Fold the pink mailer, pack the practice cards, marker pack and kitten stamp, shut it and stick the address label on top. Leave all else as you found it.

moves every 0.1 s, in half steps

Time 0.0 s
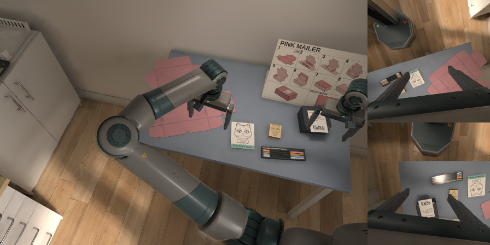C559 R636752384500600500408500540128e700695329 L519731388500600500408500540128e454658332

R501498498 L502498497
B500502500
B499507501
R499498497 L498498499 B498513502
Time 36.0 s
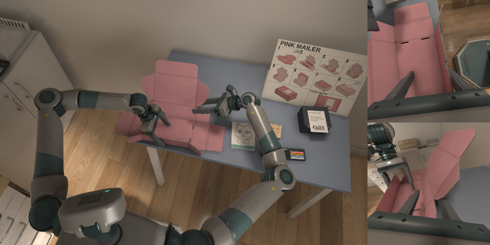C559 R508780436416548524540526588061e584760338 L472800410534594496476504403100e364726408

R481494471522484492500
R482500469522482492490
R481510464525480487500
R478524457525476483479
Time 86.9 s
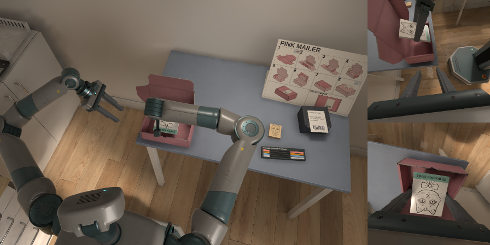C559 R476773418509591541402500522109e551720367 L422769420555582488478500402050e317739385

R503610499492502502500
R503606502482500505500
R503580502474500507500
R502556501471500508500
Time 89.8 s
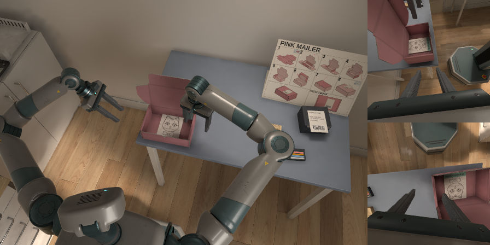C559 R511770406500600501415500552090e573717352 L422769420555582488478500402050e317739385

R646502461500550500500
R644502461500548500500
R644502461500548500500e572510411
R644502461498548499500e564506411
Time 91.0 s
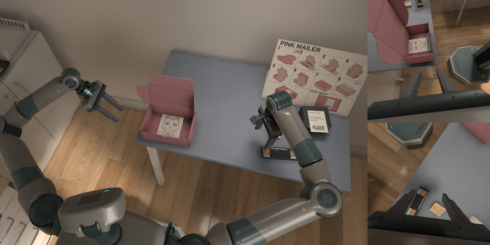C559 R581772389499600500480500598090e602724310 L423769420555582488478500402050e317739385

R638520463499548497500e518508445
R633540464501546498500
R619568467501538498500
R599584471501528498500
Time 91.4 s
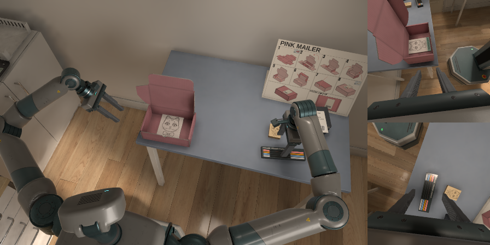C559 R600777384499600500502500600090e605726301 L423769420555582488478500402050e317739385

R566570478
R535540487
hold
hold
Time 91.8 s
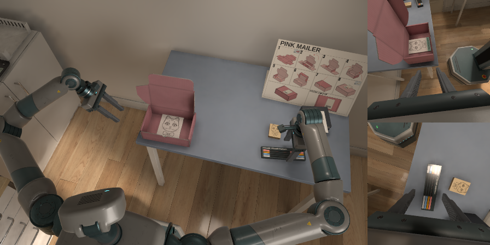C559 R608787382500600500509500600090e606730297 L423769420555583488478500402050e317739385

hold
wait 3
R496496500
hold
hold
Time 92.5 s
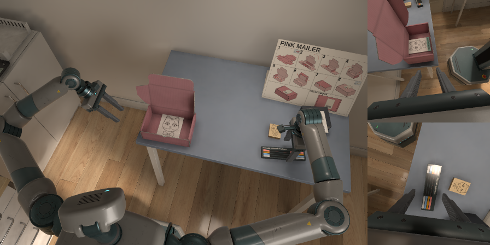C559 R608787382500600500509500600090e606730297 L423769420555583488478500402050e317739385

hold
hold
R496524502
R494550506
R494564506
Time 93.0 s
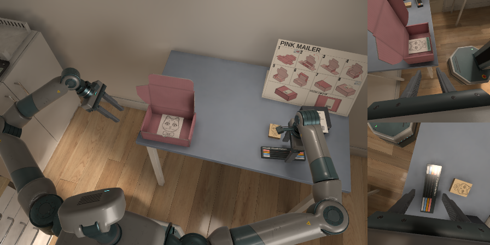C559 R607791382500600500509500600090e606731297 L423769420555582488478500402050e317739385

R495560504
R497548501
R498538499
R499524497
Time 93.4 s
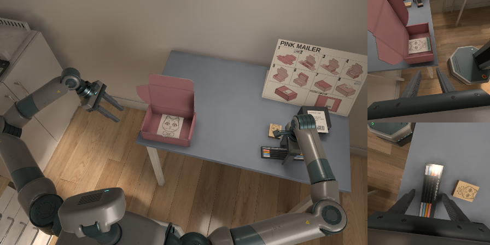C559 R607799383500600500509500600090e606734297 L423769420555583488478500402050e317739385

hold
hold
hold
hold
R498498499500500500460
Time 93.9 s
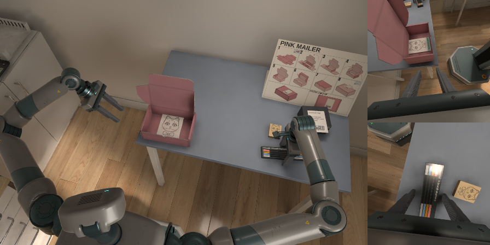C559 R607800383500600500509500600090e606734297 L423769420555583488478500402050e317739385

R498498499500500500460
R498498499500500500467
hold
R498490499
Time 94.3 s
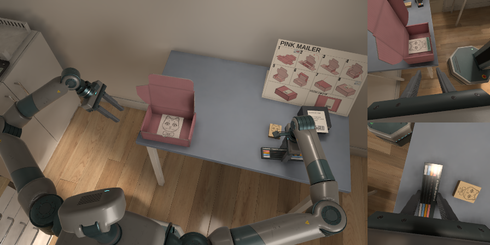C559 R607800383500600500509500600053e606734297 L423769420555583488478500402050e317739385

R498454499
R498410499
R493376500e495456516
R480364501500502500500e493452519
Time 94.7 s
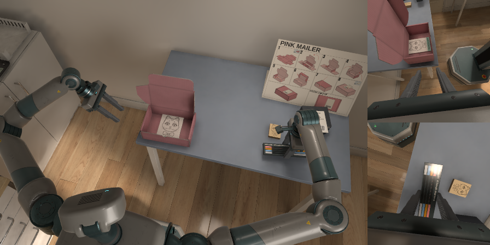C559 R607787383500600501509499600053e606731298 L423769420555583488478500402050e317739385

R451380506e490454527
R418404514500504500500
R391438518498506499500
R373466521499506502500
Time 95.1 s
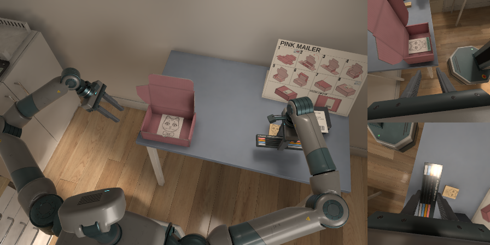C559 R594773385501600500511500599053e605725302 L423769420555583488478500402050e317739385

R364486522499506502500
R359496524499506502500
R359500524500506500500e476488563
R359502524500506500500e472488570
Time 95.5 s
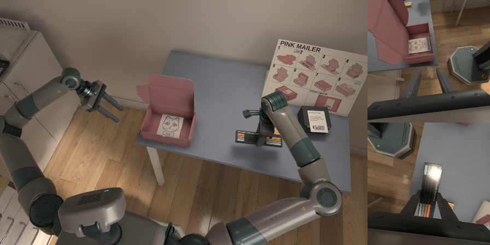C559 R572772389501600500515500599053e602723310 L423769420555583488478500402050e317739385

R360500522501506503500e469486570
R360500522501506503500e464486574
R359502524501506503500
R359502524499506502500
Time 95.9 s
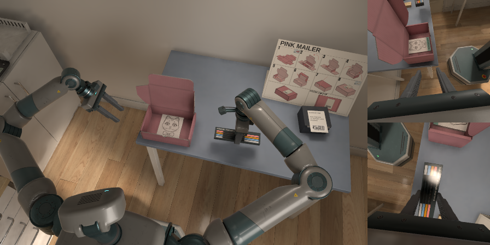C559 R549773393500600500518500598053e596721322 L423769420555583488478500402050e317739385

R359500524500506500500
R359500524500506500500
R359502524502506501500
R361504525e428486589
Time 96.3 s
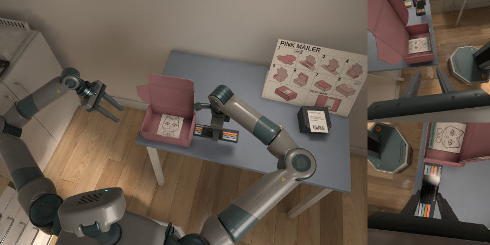C559 R527773397501600500522500598053e587719336 L423769420555582488478500402050e317739385

R362506526
R361506527
R362506530
R362508530
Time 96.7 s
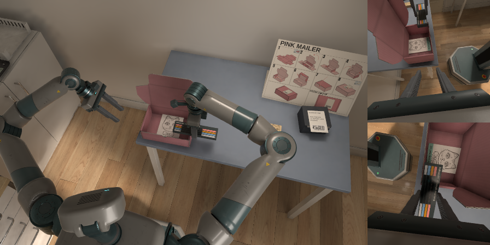C559 R505775402501600500522500597053e574717350 L422769420555582488478500402050e317739385

R364508534
R365512540
R370514550e389500573
R382518555
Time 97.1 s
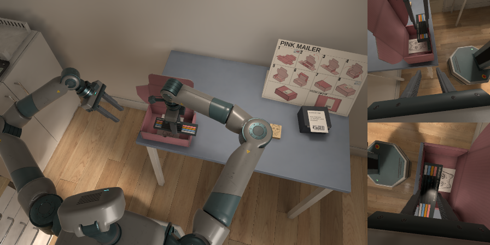C559 R483777409501600499522500598053e557717363 L422769420555582488478500402050e317739385

R416514541
R454508523
hold
hold
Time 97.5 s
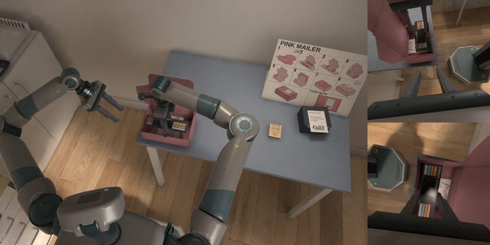C559 R475778414500600500522500597053e547717369 L422769420555582488478500402050e317739385

hold
hold
hold
hold
R504498498
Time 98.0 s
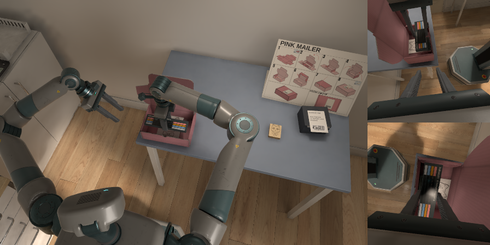C559 R475778414500600500522500598053e547717369 L422769420555582488478500402050e317739385

hold
hold
hold
R502534497
R500570496500496500500
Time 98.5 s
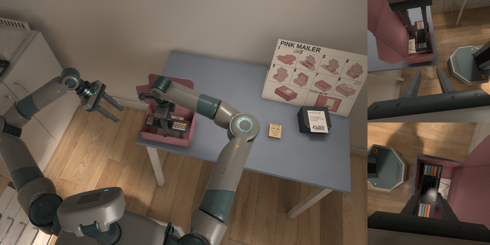C559 R475779414500600500522500598053e547717369 L422769420555582488478500402050e317739385

R500590496
R499586497
R501568498
R502548497
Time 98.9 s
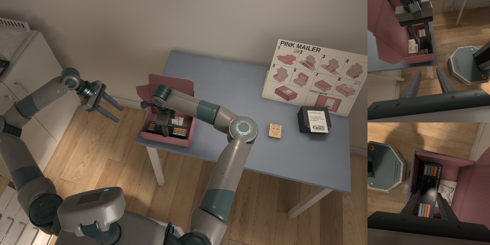C559 R475793414500600500520500598053e548726370 L422769420555582488478500402050e317739385

R502528497
R502512497500500500512
hold
hold
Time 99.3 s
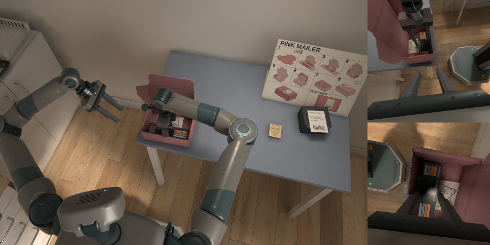C559 R475797413500600500521500598065e548728370 L422769420555582488478500402050e317739385

hold
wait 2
R501452498
R502404497
R513366494
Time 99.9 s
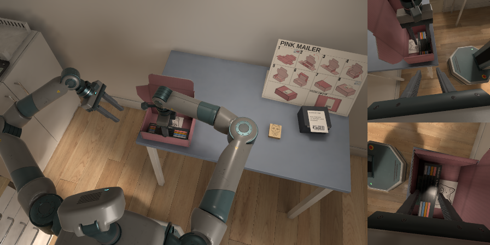C559 R475791413500600500520500598065e548725370 L422769420555582488478500402050e317739385

R528362487
R563386476
R596418464
R625452454e597478434
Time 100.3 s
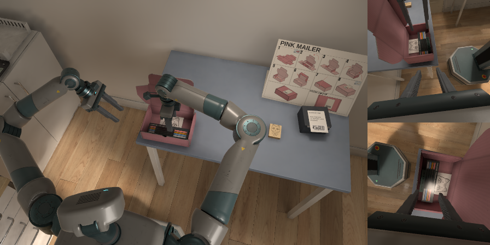C559 R483772411500600500520500598065e554715365 L422769420555582488478500402050e317739385

R638476448
R643490447498502496500
R643496447497502493540
R647498449497502491500
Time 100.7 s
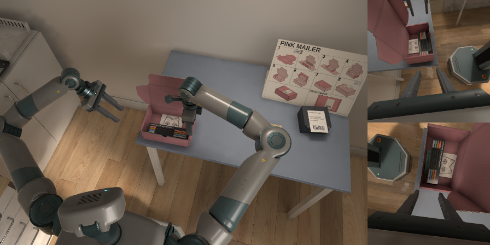C559 R505770403501600500521500598067e571714352 L423769420555582488478500402050e317739385

R650500456498502489500
R651500469496502488500e569506426
R653502484496502488500e558506432
R652502500496502488500e546494439
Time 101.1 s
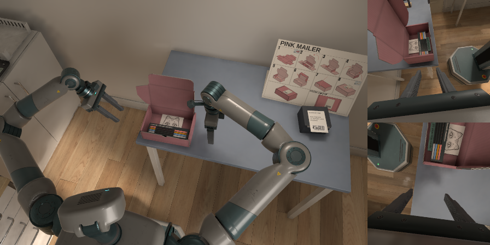C559 R529770398507600498522500598105e584715339 L423769420555582488478500402050e317739385

R652502515498502489500e533482448
R651502523499502487500
R651502531499502487500
R650502532499502487500
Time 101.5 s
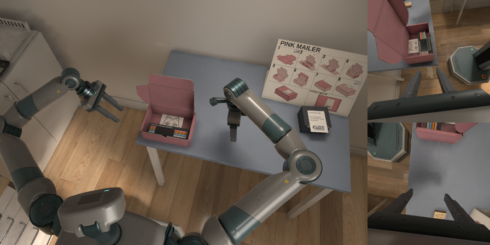C559 R553770401513599497523500597105e589713331 L423769420555582488478500402050e317739385

R652504533499502487500
R652504533497502486500
R650508532497502486500
R645522529499502487500
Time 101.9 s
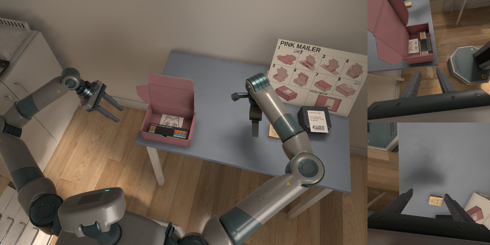C559 R578771407519598495524501597105e591715330 L423769420555582488478500402050e317739385

R641540524499502487500
R626566514499502490500e503530507
R608584505499502490500
R571570500
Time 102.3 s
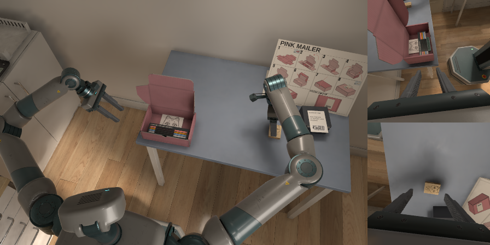C559 R599780410523597493526501597105e591719330 L423769420555582488478500402050e317739385

R536542499
R513516499
hold
hold
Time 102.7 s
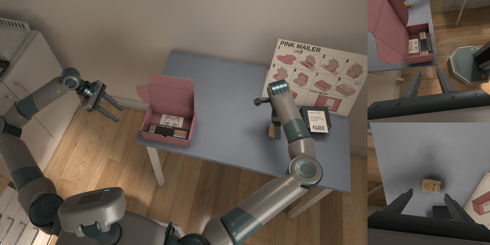C559 R604786410525597493526500597105e592722329 L423769420555582488478500402050e317739385

hold
hold
R498498499
R496498500
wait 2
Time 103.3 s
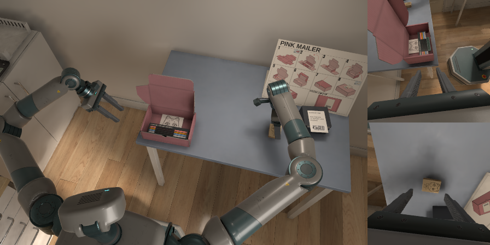C559 R603786410525597493526500597105e592722329 L423769420555582488478500402050e317739385

hold
hold
R495524504
R492548509
R492564509
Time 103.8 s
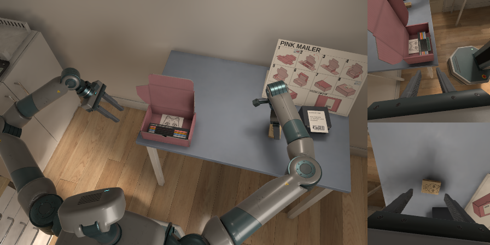C559 R603789411525597493526500597105e592723330 L423769420555582488478500402050e317739385

R495562504
R497550501
R498538499
R499522497
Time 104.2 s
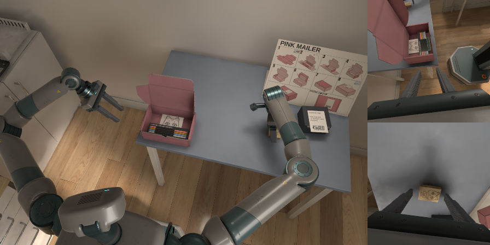C559 R602798412525596493526500597105e592727331 L423769420555582488478500402050e317739385

hold
hold
R498500499
hold
hold
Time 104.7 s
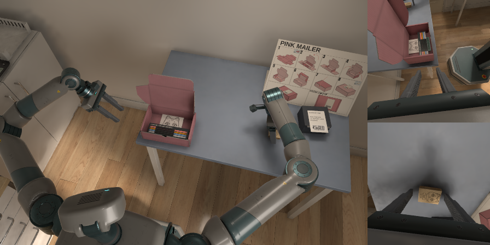C559 R602800412525597493526500597105e592728331 L423769420555582488478500402050e317739385

R499498497500500500460
R499496497500500500460
R499496497500500500460
R499498497500500500486
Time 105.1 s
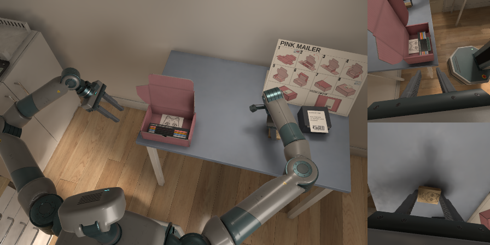C559 R602800412525597493526500597069e592728331 L423769420555582488478500402050e317739385

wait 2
R500472500
R500430500
R496388500502494501500
R485366497500488500500
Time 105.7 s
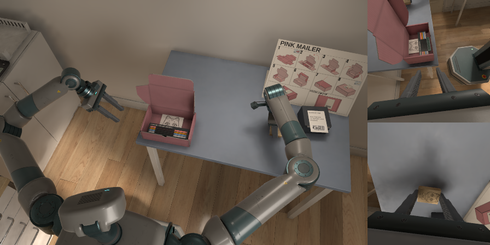C559 R602792412525597494525500597069e592725331 L423769420555582488478500402050e317739385

R463370495500474500500
R429392492500460500500e495446492
R399424490500448500500
R374458488500442500500
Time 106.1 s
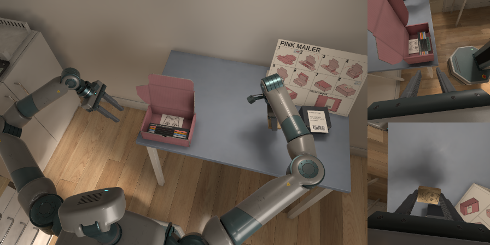C559 R593774411526597499506499600069e592716328 L423769420555582488478500402050e317739385

R362482485497440501500
R357496486497440501500
R354502487499440502500
R352504486499440502500
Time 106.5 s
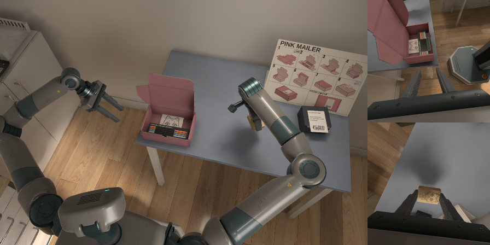C559 R571771410526596507473500596069e591714328 L423769420555582488478500402050e317739385

R351504485499438502500e480490528
R351504485499438502500
R349504487499438502500
R351506488499440502500
